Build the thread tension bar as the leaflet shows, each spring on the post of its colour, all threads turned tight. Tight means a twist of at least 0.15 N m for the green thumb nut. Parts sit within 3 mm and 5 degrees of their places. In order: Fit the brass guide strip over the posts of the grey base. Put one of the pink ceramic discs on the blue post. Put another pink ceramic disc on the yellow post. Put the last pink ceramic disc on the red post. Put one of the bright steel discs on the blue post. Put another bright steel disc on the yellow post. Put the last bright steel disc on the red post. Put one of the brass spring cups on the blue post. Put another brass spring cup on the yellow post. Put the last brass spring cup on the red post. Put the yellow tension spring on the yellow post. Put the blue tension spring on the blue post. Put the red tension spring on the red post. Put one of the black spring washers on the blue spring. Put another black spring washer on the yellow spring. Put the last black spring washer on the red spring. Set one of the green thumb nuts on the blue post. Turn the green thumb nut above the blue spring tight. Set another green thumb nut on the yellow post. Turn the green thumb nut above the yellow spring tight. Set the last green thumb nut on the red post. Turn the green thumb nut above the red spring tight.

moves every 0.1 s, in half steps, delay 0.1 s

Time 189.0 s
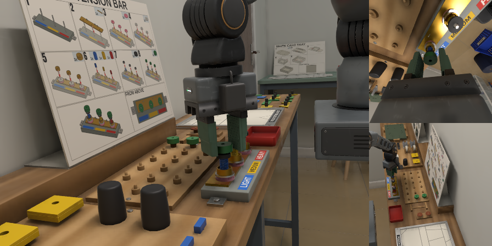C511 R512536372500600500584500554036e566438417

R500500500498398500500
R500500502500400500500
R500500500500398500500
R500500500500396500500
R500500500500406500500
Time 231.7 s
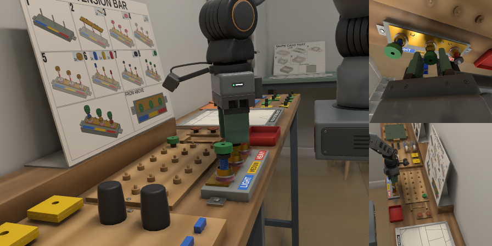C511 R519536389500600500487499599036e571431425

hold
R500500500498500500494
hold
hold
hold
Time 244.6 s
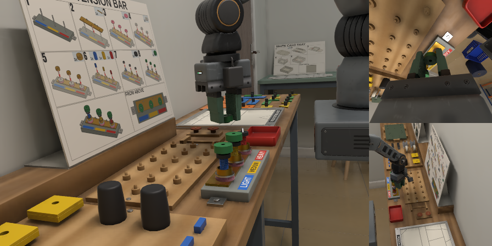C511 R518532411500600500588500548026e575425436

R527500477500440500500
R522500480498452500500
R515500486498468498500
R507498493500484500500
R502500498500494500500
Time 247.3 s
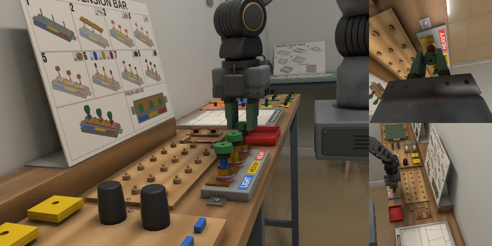C511 R525535405498600503584503445026e577425433

R502502502502604500500
R502502502502604500500
R502502502502606500500
R502502502502606500500
R502502502502604500500
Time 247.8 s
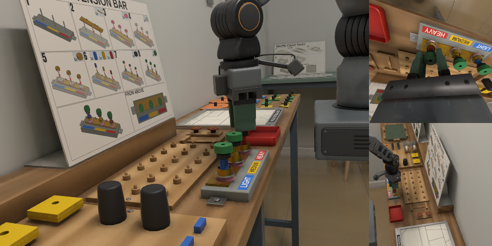C511 R525535405501600502499502400026e576425433

R502502502502604498500
R502502502502608498500
R502502502502606498500
R502502502502606498500
R502502500502606498500
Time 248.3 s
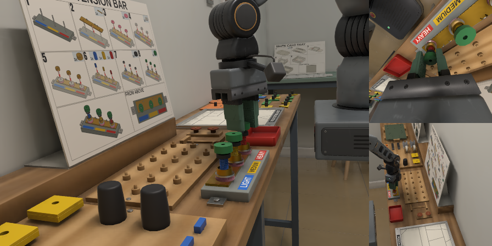C511 R525535405503600499415502447026e576425434

R502502500502606498500
R502502502502606498500
R502502502502606498500
R502502502500598498510
R502502500500560498500
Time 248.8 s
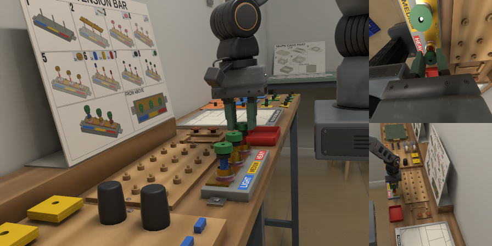C511 R525535405501600497410502544026e577425434

R502502500501520496500
hold
hold
hold
R500500500500492500500
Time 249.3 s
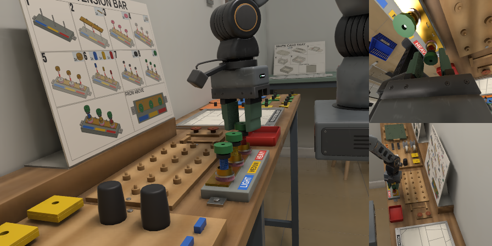C511 R525535405502600497425504566036e576425434

R500500500500456500500
R500500502500418500500
R500500502500400500500
R500500500498398500500
R502500500498398500500
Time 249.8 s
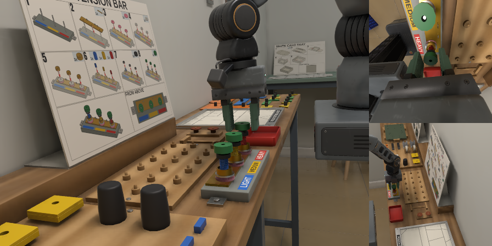C511 R525535405503600498402503520036e576425434

R502500502500400500500
R500500502500398500500
R500500500498398500500
R500500500500400500500
R500500500500398500500
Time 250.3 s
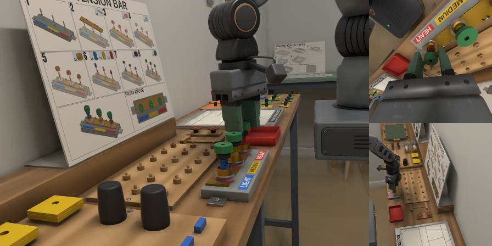C511 R525535405503600501429503430036e576426433

R500500500500398498500
R500500502500396500500
R500500502498398500500
R500498500498400500500
R498498500500400500500
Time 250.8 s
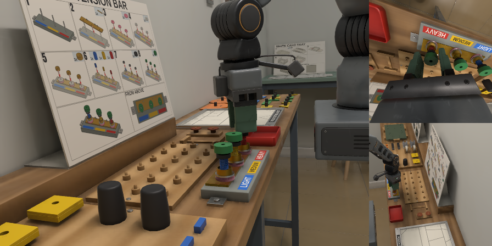C511 R525535405501600503519503402036e576426433

R498500500500398500500
R500500500500398500500
R500500500500398500500
R500500500500398500500
R500500500500400498500
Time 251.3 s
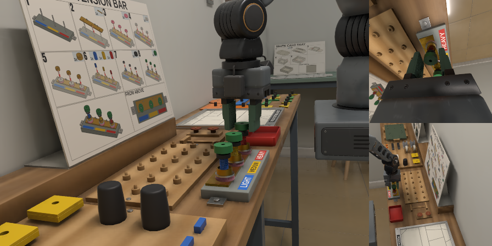C511 R525535405497600503592504462036e577425433

R500500500500398498500
R498500500498398500500
R500500500498398500500
R500500500500398500500
R500498500500398500500
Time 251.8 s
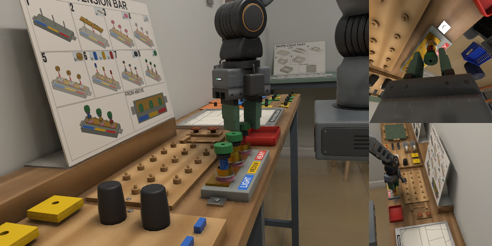C511 R525535405497600499584503555036e577425434

R500498498498396500500
R500500498498398500500
R500500500500406500494
R500500500500440500500
hold
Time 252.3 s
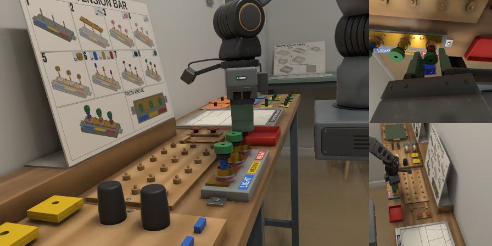C511 R525535405498600497503503600036e577425434

hold
R500500502500500500494
hold
R500500500500500500494
hold
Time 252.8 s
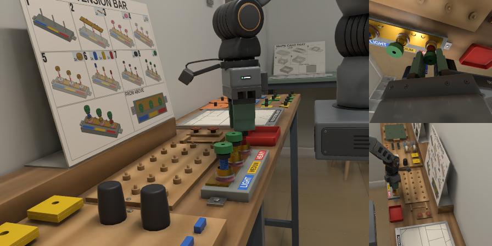C511 R525535405499600497494503600026e577425434

R500500500500500500494
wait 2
R500500500500544500500
R500500500500588500500
R500500500500600500500
R500500500500602500500
R500500500500604500500
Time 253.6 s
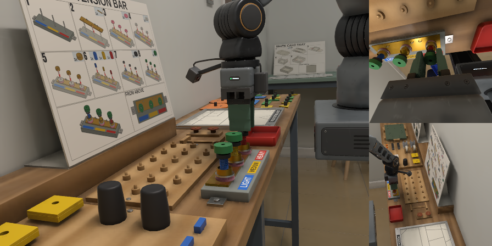C511 R525535405497600498544503590026e577425434

R500500500502604500500
R500500500502602500500
R500500500500602500500
R500500500500602500500
R500500502502604500500
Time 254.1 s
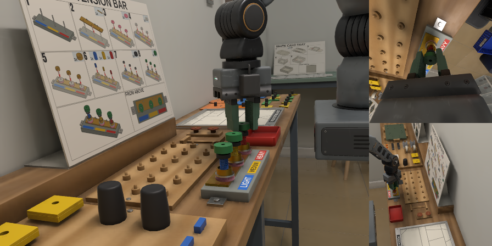C511 R525535405497600501599503513026e577425434

R500500502502602500500
R500500502502602500500
R500500502502602500500
R500500502502602500500
R500500502502602500500
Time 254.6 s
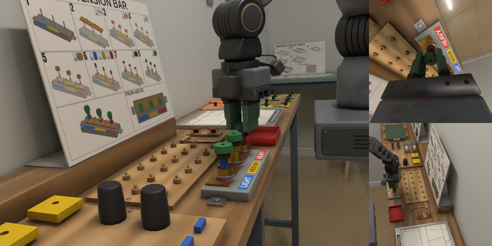C511 R525535405500600503558503418026e576425433

R502500502502602500500
R502500502502602500500
R502500500502602500500
R502500500502602500500
R502500500502604498500
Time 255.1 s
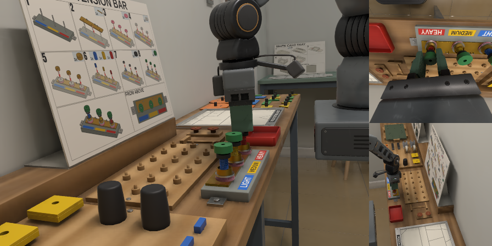C511 R525535405502600502474502403026e576426433

R502500500502602498500
R502500500502602498500
R502500500502602498500
R502500500502602498500
R502500500502602498500
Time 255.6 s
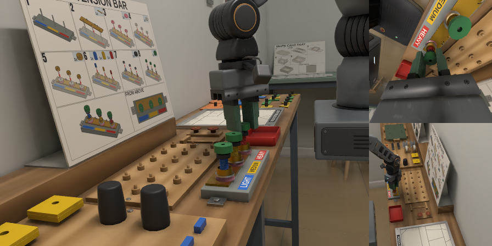C511 R525535405503600498405502469026e576425434

R502500500502602498500
R502500500502602498500
R502500500500594498510
R502500500500558498500
R502500500500520498500
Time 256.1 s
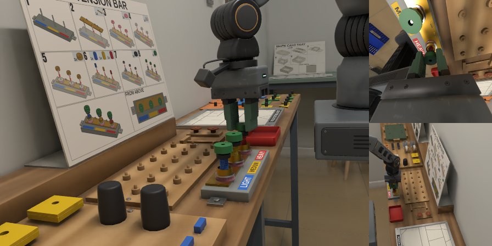C511 R525535405501600497420503560026e577425434

hold
R500500500
hold
R500500500500492500500
R500500500500456500500
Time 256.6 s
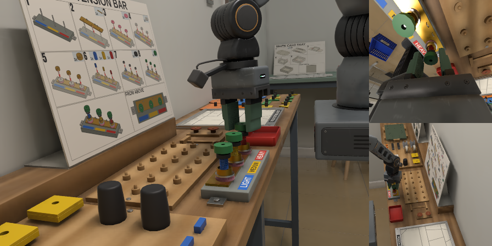C511 R525535405501600497426503567036e576425434

R500500500500418500500
R500500500500402500500
R500498500500396500500
R500498502498398498500
R500500502498396498500
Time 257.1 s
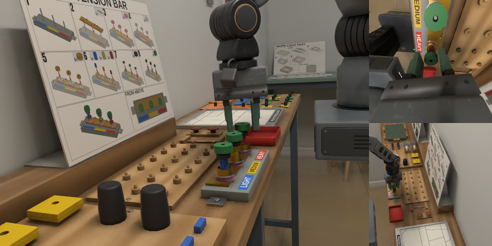C511 R525535405503600499400503501036e576425434

R500502500500398500500
R500500500500398500500
R500500502500396500500
R500500502498398500500
R500500500498400500500
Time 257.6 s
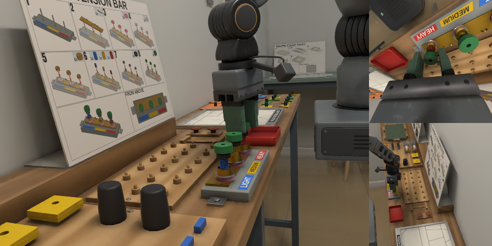C511 R525535405503600502444503417036e576426433

R500500500500398500500
R500500500500398500500
R500500500500398500500
R500500500500398500500
R500500500500398500500
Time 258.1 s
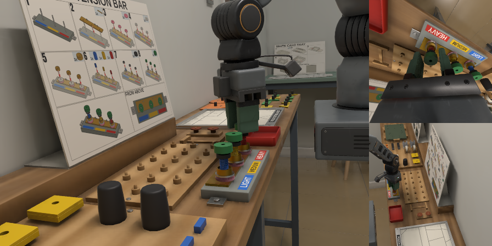C511 R525535405500600504538503408036e576426433

R498498500500396500500
R498498500500400498500
R500500500498398498500
R500500500498398500500
R500500502500400500500
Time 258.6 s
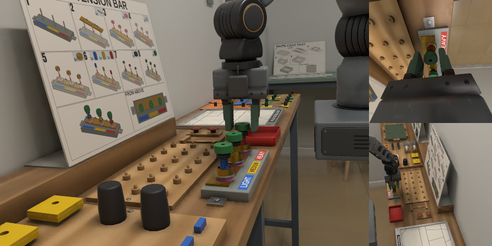C511 R525535405498600502598503480036e577425433

R500500500500398500500
R500500500500396500500
R500500500498398500500
R500500498498400500500
R500500498500398500500
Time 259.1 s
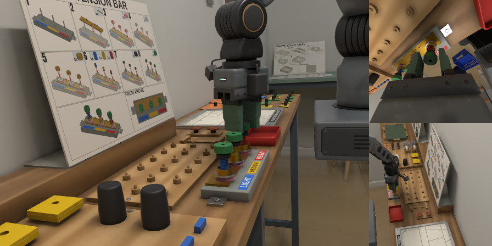C511 R525535405497600499571503570036e577425434

R500500500500398500500
R500500500500406500494
R500500500500442500500
hold
hold
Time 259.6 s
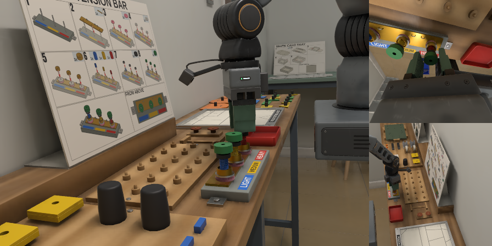C511 R525535405498600497495503600036e577425434

R500500500500500500494
hold
R500500500500500500494
hold
R500500500498500500494
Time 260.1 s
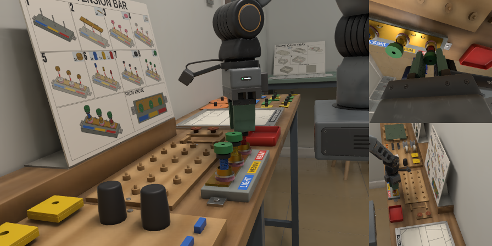C511 R525535405499600497494503600026e577425434

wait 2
R500500500500544500500
R500500500500588500500
R500500500500600500500
R500500500500602500500
R500500500500602500500
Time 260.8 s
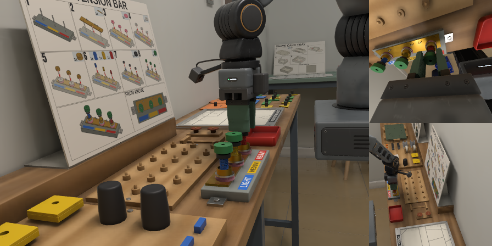C511 R525535405497600498554503584026e577425434

R500500500502600500500
R500500500502602500500
R500500500500602500500
R500500502500604500500
R500500502502604500500
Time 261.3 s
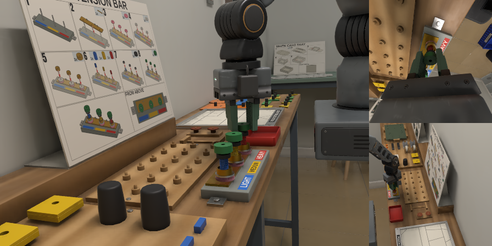C511 R525535405497600501600503503026e577425434

R500500502502604500500
R500500502502602500500
R500500502502602500500
R500500502502602500500
R502500502502602500500
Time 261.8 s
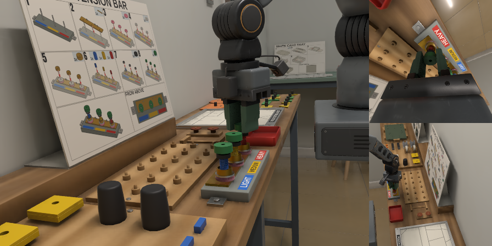C511 R525536405500600503549502413026e576426433

R502500502502600500500
R502500502504602501500
R502500500504602501500
R502500500502602500500
R502500500502602498500
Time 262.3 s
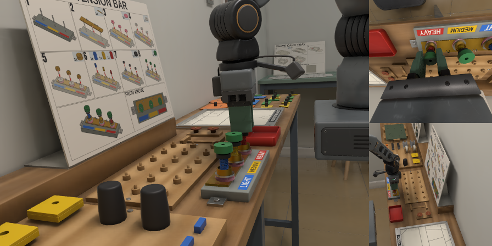C511 R525536405502600502464502407026e576426433

R502500500502602498500
R502500500502602498500
R502500500502602498500
R502500500502602498500
R502500500502600498500
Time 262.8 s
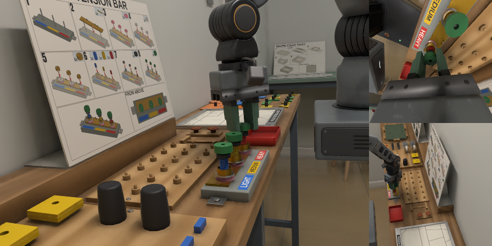C511 R525536405503600499402502478026e576426434

R502500500502602498500
R502500500500602498500
R500500500500596498510
R502500500500558498500
R502500500500520498500
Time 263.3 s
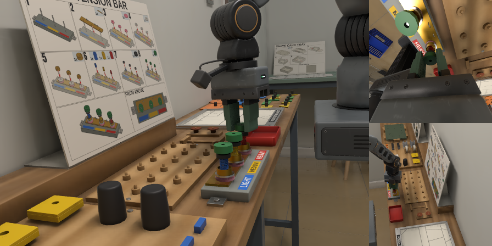C511 R525536405501600497423503563026e576425434

hold
hold
hold
R498500500500492500500
R500498500500456500500
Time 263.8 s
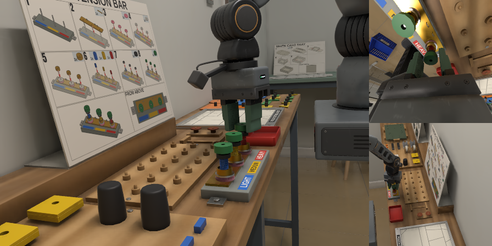C511 R525536405502600497425503566036e576425434

R500498500498418500500
R500500500498402500500
R500500500500398500500
R500500500500398500500
R500500502500398500500
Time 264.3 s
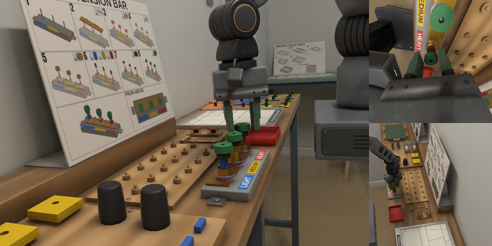C511 R525535405503600499400503491036e576426434

R500500502498398500500
R500500500498396500500
R500500500500398500500
R500500502500400500500
R500500502500400500500
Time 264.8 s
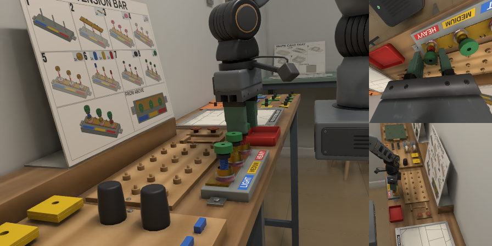C511 R525536405503600502453503412036e576426433

R500500500500400500500
R500500500500398498500
R500500500500398498500
R500500500498398500500
R500500500498396500500
